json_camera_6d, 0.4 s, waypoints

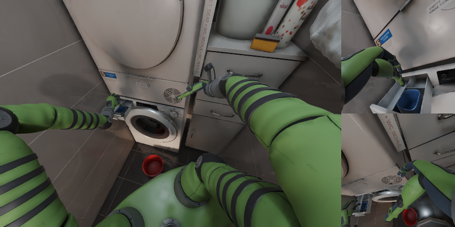R 68 -101 571, -76 21 61, 48 -45 75, 118, tips 15 -28 141, 23 110 144, 6 110 144. L -374 -82 822, -7 -9 99, 18 98 10, 21, tips 15 -23 147, 23 -59 144, 6 -59 144. Camera 1464, 0 -64 -77
{"right": {"position": [0.068, -0.101, 0.571], "rotation": [-0.432, -0.868, -0.243, 0.484, -0.451, 0.750], "gripper": 0.118, "thumb": [0.015, -0.028, 0.141], "index": [0.023, 0.110, 0.144], "middle": [0.006, 0.110, 0.144]}, "left": {"position": [-0.374, -0.082, 0.822], "rotation": [0.981, -0.186, 0.050, 0.180, 0.978, 0.103], "gripper": 0.021, "thumb": [0.015, -0.023, 0.147], "index": [0.023, -0.059, 0.144], "middle": [0.006, -0.059, 0.144]}}

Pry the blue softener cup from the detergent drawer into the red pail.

{"right": {"position": [0.068, -0.101, 0.571], "rotation": [-0.432, -0.868, -0.244, 0.483, -0.452, 0.750], "gripper": 0.118, "thumb": [0.015, -0.028, 0.141], "index": [0.023, 0.110, 0.144], "middle": [0.006, 0.110, 0.144]}, "left": {"position": [-0.378, -0.046, 0.876], "rotation": [0.987, -0.127, 0.102, 0.111, 0.982, 0.151], "gripper": 0.022, "thumb": [0.015, -0.023, 0.147], "index": [0.024, -0.059, 0.144], "middle": [0.006, -0.059, 0.144]}}
